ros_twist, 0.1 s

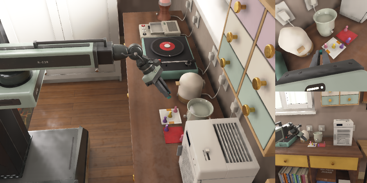R 765 -89 80, 57 -33 -75, -50 -87 0, 11. Camera 559 -1019 996, 5 72 -69, 100 -7 -1

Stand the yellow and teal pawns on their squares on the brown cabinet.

twist: {linear: {x: -0.029, y: -0.214, z: -0.009}, angular: {x: 0.00, y: 0.00, z: 0.00}}
gripper: {position: 0.000}
